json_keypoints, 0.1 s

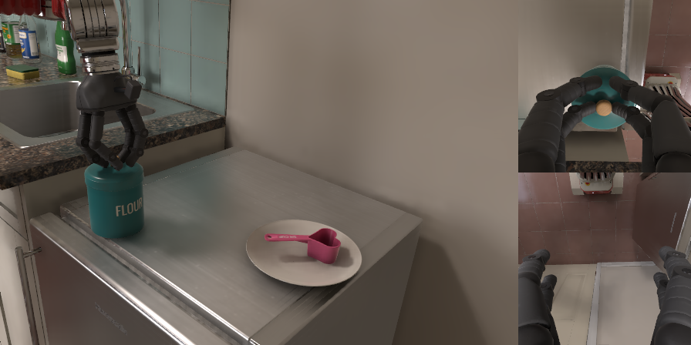R 464 62 334, 0 0 -100, 0 100 0, 126, tips 18 -74 147, 18 74 147, -18 74 147, -18 -74 147. L 357 492 138, 20 0 -98, 0 -100 -1, 7, tips 19 12 145, 18 -11 145, -18 -18 144, -18 16 144. Camera 993 91 457, -57 71 -41, 76 65 7
{"right": {"points": [464.3, 62.0, 454.3, 464.4, -10.9, 334.2, 464.2, 135.2, 334.5], "thumb": [18.4, -73.8, 146.7], "index": [18.4, 73.6, 146.7], "middle": [-18.4, 73.6, 146.7], "ring": [-18.4, -73.6, 146.7]}, "left": {"points": [333.0, 491.5, 256.1, 356.5, 478.4, 138.4, 356.6, 505.8, 138.5], "thumb": [18.5, 12.4, 144.5], "index": [18.4, -11.0, 144.7], "middle": [-18.4, -17.5, 144.1], "ring": [-18.4, 16.5, 143.9]}}

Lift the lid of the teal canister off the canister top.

{"right": {"points": [466.3, 63.9, 453.5, 466.2, -9.1, 333.4, 466.1, 137.0, 333.5]}, "left": {"points": [332.2, 493.7, 243.8, 356.8, 479.9, 126.3, 356.9, 507.1, 126.3], "thumb": [18.5, 11.9, 144.0], "index": [18.4, -10.9, 144.7], "middle": [-18.4, -11.3, 143.9], "ring": [-18.4, 11.8, 143.9]}}
